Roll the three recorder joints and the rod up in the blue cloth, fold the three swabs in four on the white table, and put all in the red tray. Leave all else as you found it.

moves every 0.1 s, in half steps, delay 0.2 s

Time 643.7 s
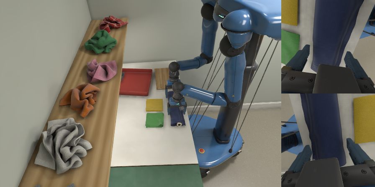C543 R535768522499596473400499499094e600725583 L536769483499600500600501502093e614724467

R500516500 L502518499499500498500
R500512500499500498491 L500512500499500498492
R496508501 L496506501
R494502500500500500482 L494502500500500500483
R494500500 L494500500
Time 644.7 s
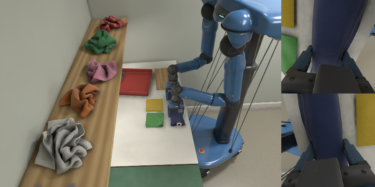C543 R534774522501596472400500499076e600725582 L534775483500600500600500502076e612724467

L500500500500500500497
hold
R500500500500500500493 L500500500500500500497
hold
hold
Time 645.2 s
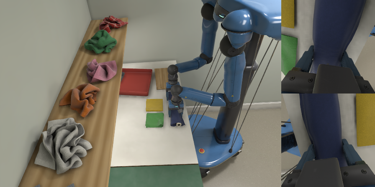C543 R534774522501596472400500499066e600725582 L534775483500600500600500502067e612724467

hold
R500500500501500502490 L500500500500500500490
R500500500501500502490 L500500500500500500490
R500502500500500500490 L500502500500500500490
R500502500500500500490 L500502500500500500490
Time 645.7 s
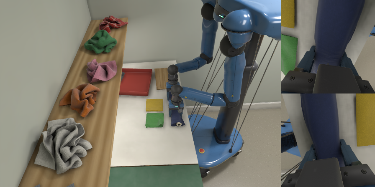C543 R534774522500596472400500499061e600725582 L534775483500600500600500502063e612724467

R498502501500500500490 L498502501500500500490
hold
hold
L500502500
hold
hold
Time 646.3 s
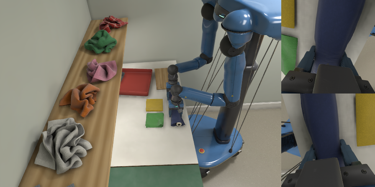C543 R533774522500596472400500499060e600725582 L534775483500600500600500502063e612724467

R500498500 L500498500
R500496500 L500496500
R500492500 L500494500
R499488498 L500490500
R500488500 L500488500
R500488500 L500488500
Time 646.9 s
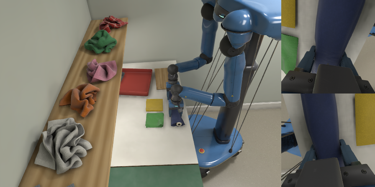C543 R533773522500596472400500499059e600725582 L534774483500600500600500502063e612724467

R502490499 L500490500
R502494499500498500490 L498492501
R502498499499498498490 L498494501
R502500499499500498490
R500500500500500500490
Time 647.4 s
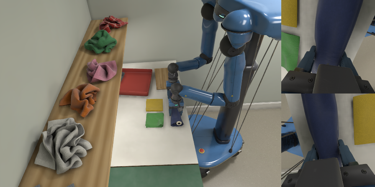C543 R533770522500596472400499498053e599725582 L534771483500600500600500501062e612724467

R502502499500500500490
R502502499499500498490
R502502499499500498490
R502502499500500500490 L498500501500498500490
R502500499500500500490 L500500500500498500490
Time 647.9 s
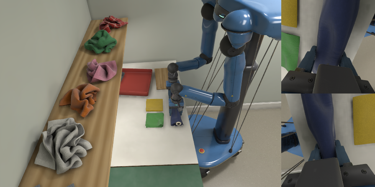C543 R533770522500596472400500498037e599725582 L534771483500600500600500501054e612724467

L502500499500498500490
L502500499500498500490
hold
L502502499500500500490
L500502500500500500490
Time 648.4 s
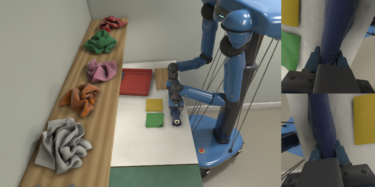C543 R533770522500596472400500498037e599725582 L534771483500600500600500502043e612724467

L500500500499500498490
L500500500499500498490
L500502500500500500490
R500502500
hold
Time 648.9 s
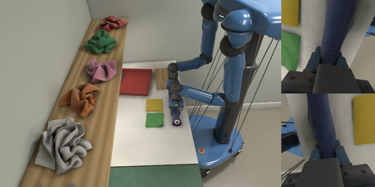C543 R533770522500596472400500498037e599725582 L534771483500600500600500502040e612724467

L502502499
hold
hold
hold
hold
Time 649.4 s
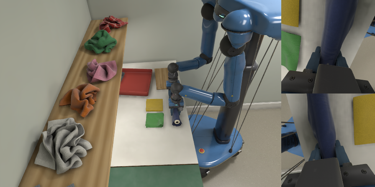C543 R533770522500596472400500498036e599725582 L534771483500600500600500502039e612724467

hold
hold
hold
hold
hold
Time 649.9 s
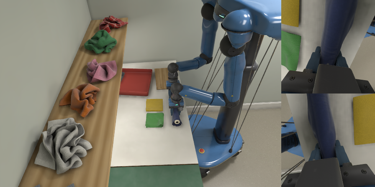C543 R533770522500596472400500498036e599725582 L534771483499600500600500502039e612724467

hold
hold
hold
hold
hold
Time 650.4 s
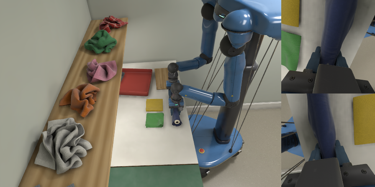C543 R533770522500596472400500498036e599725582 L534770483499600500600501502039e612724467

hold
hold
hold
hold
hold
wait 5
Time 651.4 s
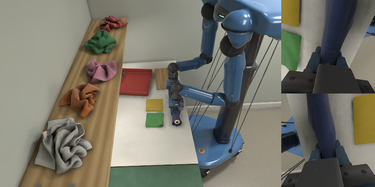C543 R533770522500596472400500498036e599725582 L534770483499600500600501502039e612724467

hold
hold
hold
hold
hold
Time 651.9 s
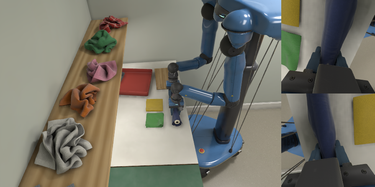C543 R533769522500596472400500498036e599725582 L534770483499600500600501502038e612724467

hold
hold
hold
hold
hold
hold
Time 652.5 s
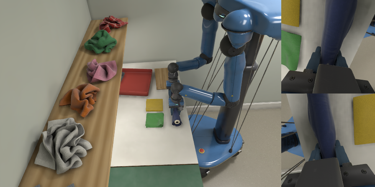C543 R534769522500596472400500498036e599725582 L534770483499600500600501502038e612724467

hold
hold
hold
hold
hold
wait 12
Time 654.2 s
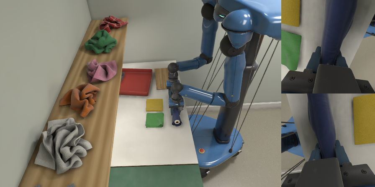C543 R534769522500596472400500498036e599725582 L534770483499600500600501502038e612724467

hold
hold
hold
hold
hold
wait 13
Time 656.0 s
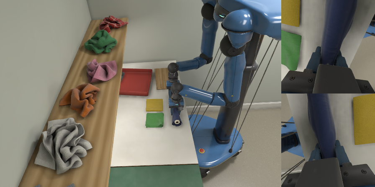C543 R534769522500596472400500498036e599725582 L534770483499600500600501502038e612724467

hold
hold
hold
hold
hold
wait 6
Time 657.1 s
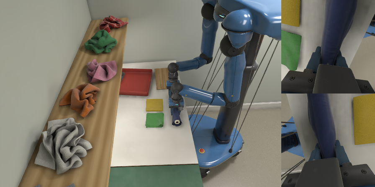C543 R534769522500596472400500498036e599725582 L534770483499600500600501502038e612724467

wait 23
R498502501 L500508500
R498498501501500502500 L500504500500500500500
R498494501 L499498498501500502500
R498488499501500502500 L499494498
R498484499 L500486500499500502500
R498482501499500502490 L498480501499500502490
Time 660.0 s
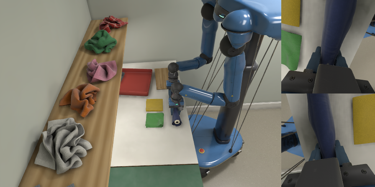C543 R533769522499596472400499498035e600725582 L534770483499600500600501502038e612724467

R498480501 L498480501501500502500
R500480500501500502500 L498482501501500502500
R498482501501500502500 L498482501499500502500
R498486499501500502500 L498484499499500502500
R499490498501500502500 L499488498
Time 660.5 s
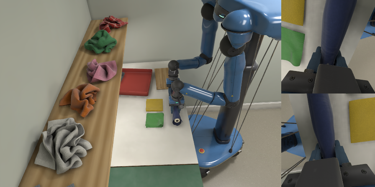C543 R533764522497596472400497499035e599725582 L534765483497600500600503502036e612724467

R500492500499500502500 L500492500501500502500
R501496502499500502500
hold
R500500500
hold
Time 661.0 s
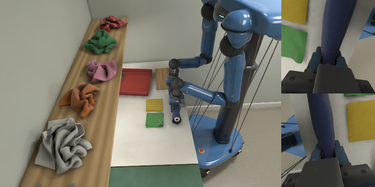C543 R533761522495596472400495499035e599725582 L533762483495600500600505502036e612724467

hold
hold
R498494499501500502500 L498494499501502502500
R496490499501500504500 L494490500499502504500
R493484498500502506500 L489482499500500506500
R489478497500502508500 L486476496500502508500
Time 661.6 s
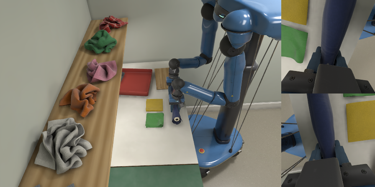C543 R532761522494596472400494499035e599725582 L533762483494600500600506501036e612724467

R486474496500502508500 L482476495501502510500
R484474494501502510500 L480476495499502511500
R482478495499504511500 L477478494499504511500
R480484495498504509500 L476482495500504508500
R479490494500504508500 L471488494500504508500
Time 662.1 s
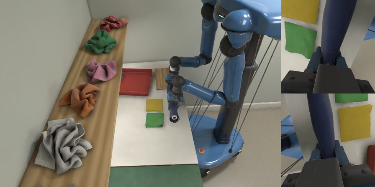C543 R528755521486595473401485501035e598725581 L528756482486599500599514499036e611724468

R477492492500506508500 L467492493500506508500
R472494490500508508500 L460494491500508508500
R467494487500510506500 L453494489500510508500
R464494485500514506500 L446494487500512508500
R463494486500516508500 L442494488500514508500
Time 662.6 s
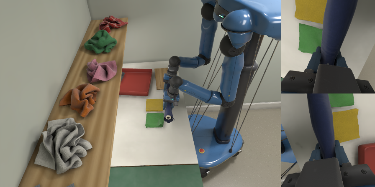C543 R522752519477594474403478507035e595726580 L519753480478598502597522494036e606725469

R461494487502514508500 L440494488500516508500
R460494485502514508500 L440494486500516506500
R461496482502516508500 L440494488500516506500
R462496484502516506500 L442494488502516508500
R464496485500514506500 L447496489502514508500
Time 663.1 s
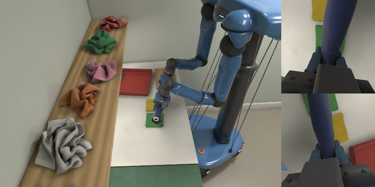C543 R511751515467592479406471520035e589725574 L502752476472596506594528480036e594726471

R469496486500514506500 L452496491502512506500
R473496487501512504500 L458496493501512504500
R478496490501510504500 L465496494501510504500
R485498492501506504500 L476498495
R491498497501504502500 L485498498499504502500
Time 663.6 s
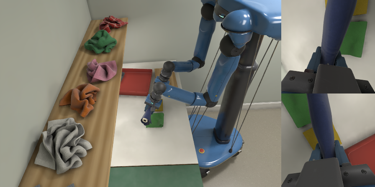C543 R501750511461591484411467532035e583724569 L489752474469594512589533469036e582725470

L494498500
R500498500
hold
hold
hold
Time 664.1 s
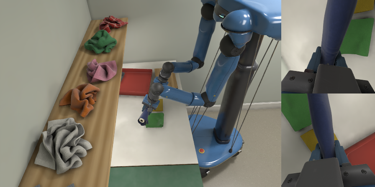C543 R500750510459590486412466534034e581724567 L486751473468594512588534466036e579724470

hold
hold
hold
B500501498
B500502495
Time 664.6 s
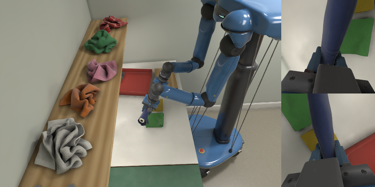C543 R500750510459590486412466534034e581724567 L486751473468594512588534466036e579724470

B500502492
B499503490
B499504488
B499504486
B500504485
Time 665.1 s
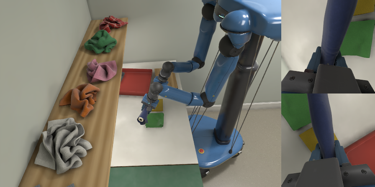C543 R499750512459590487413466536034e582724567 L484751476468594513587534464036e578724470

L500498500 B499505485
B499505484
B499505483
B500505484
B499505485
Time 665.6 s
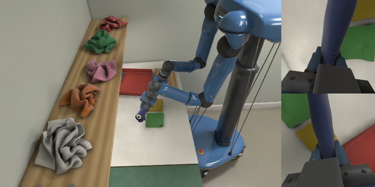C543 R499750516458590489416466541034e585724566 L482751481469594515584534459036e576724469

B499504486
B499504487
B500504489
B500503491
B500502494
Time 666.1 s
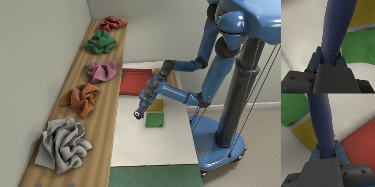C543 R499750520458590492418466546034e588724565 L480751486470594516582534454036e573724469

B500501497
B500500498
B500500498
B500501496
B499502494
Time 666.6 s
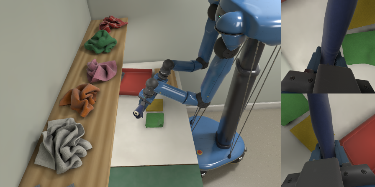C543 R499750521457590493419466547034e589724565 L480751487470594517581534453036e572724469

B499503491
B499504489
B500505487
B500505485
B499505484
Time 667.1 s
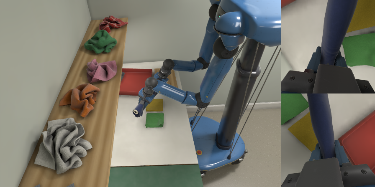C543 R500750523457590494420466550034e590724564 L479751490471594518580534450036e571724469

B499505484
B499505484
B499505484
B499504485
B500504486
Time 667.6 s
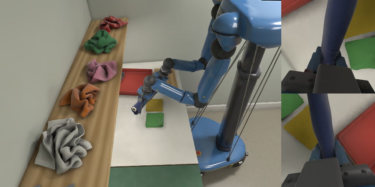C543 R500750528457590496424466555034e593724563 L477751496472594520576534445036e568724469

B500504487
B500504489
B499503491
B499502494
B500501496
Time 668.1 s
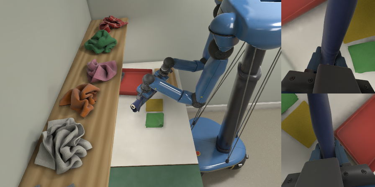C543 R501750531457590499427466559034e596724562 L476751501473594521573534441036e565724469

hold
B500500498
B500501496
B500502493
B499503491
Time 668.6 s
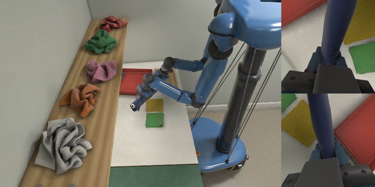C543 R501750532457590499427466559034e596724562 L476751502473594521573534441036e564724469

B499504489
B499504488
B499504486
B499505484
B500505484
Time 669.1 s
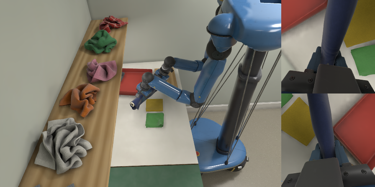C543 R502750535457590501430466563034e598724560 L476751506474594523570534437036e562724470

B500505484
B499505484
B499505484
B499505485
B499504487
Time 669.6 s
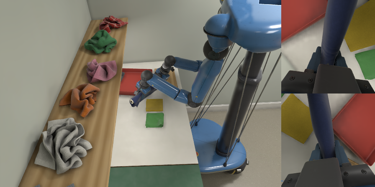C543 R503750540457590504434466567034e601724558 L475751512476594524566534433036e559724470

B499504489
B500503490
B500502492
B500501495
hold
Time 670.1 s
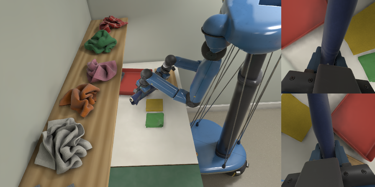C543 R504750542457590506437466570034e602724557 L475751516477594525563534430036e557724471

B500501499
B500501497
B500502494
B500502492
B499503490
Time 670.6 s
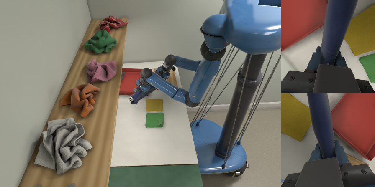C543 R504750543457590506438466570034e603724557 L475751517477594525562534430036e557724471

B499504488
B499505486
B499505485
B499505485
B500505484
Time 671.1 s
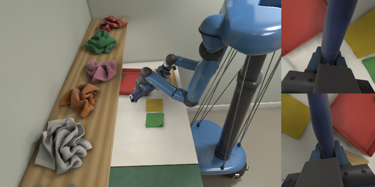C543 R506750546458590508441466573034e605724555 L475751522478594527559534427036e554724472

B500505484
B499505484
B499504485
B499504486
B500504488
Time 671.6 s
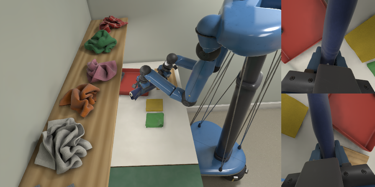C543 R507750550458590511446466577034e607724553 L476751527480594528554534423036e552724472

B500503489
B500502492
B499502494
hold
B500501498
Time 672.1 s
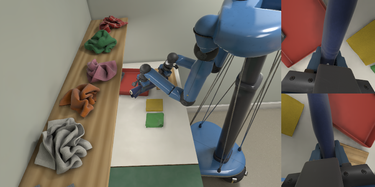C543 R509750553459590512449466579034e608724552 L476751531481594528551534421036e550724473

B500501498
B500501496
B500502493
B500503490
B499504488
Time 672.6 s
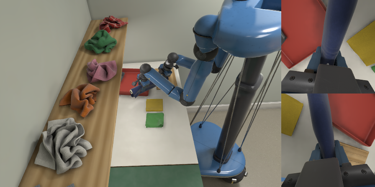C543 R509750553459590513450466579034e609724551 L476751532481594529550534421036e550724474

B499504487
B499504486
B499505485
B499505484
B500505483
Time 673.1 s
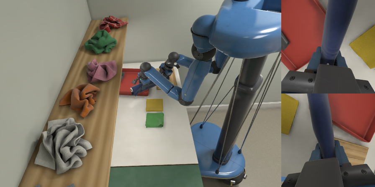C543 R511750556459590515454466582034e611724549 L477751537483594530546534418036e548724475

B500505483
B499505485
B499505486
B499504487
B500503489
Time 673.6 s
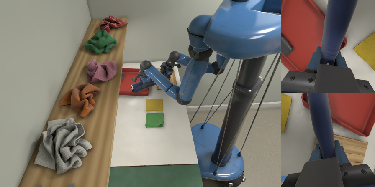C543 R514750560461590518459466585034e613724546 L479751543485594531541534415036e545724476

B500502492
B500502494
B499501496
hold
B500501496
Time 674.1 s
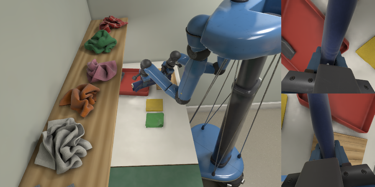C543 R515750562461590519462466586034e614724545 L480751546486594531538534414036e544724477

B500502494
hold
hold
hold
hold
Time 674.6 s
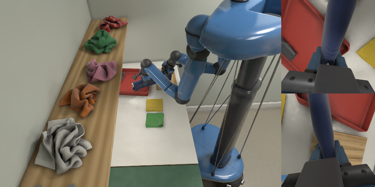C543 R516750562461590519463466586034e614724545 L480751547486594531537534414036e543724477

hold
hold
hold
hold
hold
